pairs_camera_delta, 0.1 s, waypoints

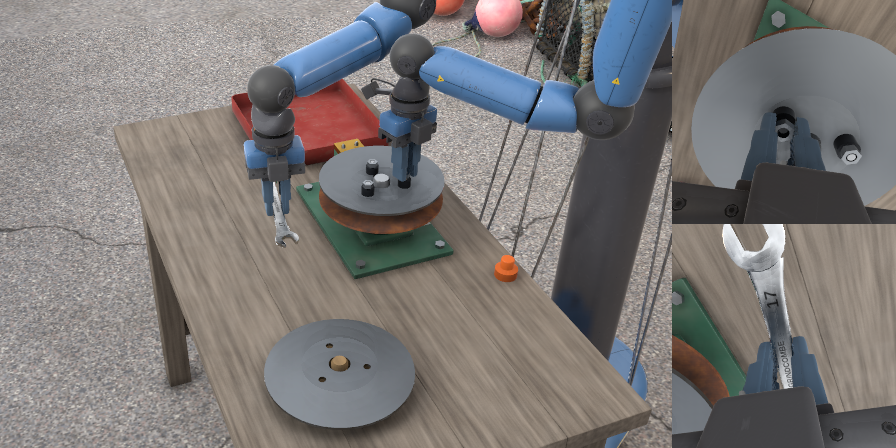R -102 -33 1515, 0 81 59, -98 12 -17, 17. L 125 -98 1587, -1 81 58, -80 35 -49, 16. Base. Camera 994, 1 -81 -58

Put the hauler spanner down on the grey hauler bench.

R: position x=+0 y=-1 z=+0 rotation rx=-0.1 ry=-0.7 rz=-0.3 grip=-17 | L: position x=+0 y=-1 z=+0 rotation rx=+0.1 ry=-18.5 rz=-13.3 grip=+11 | base forward=+0 left=+1 turn_left=+0.0
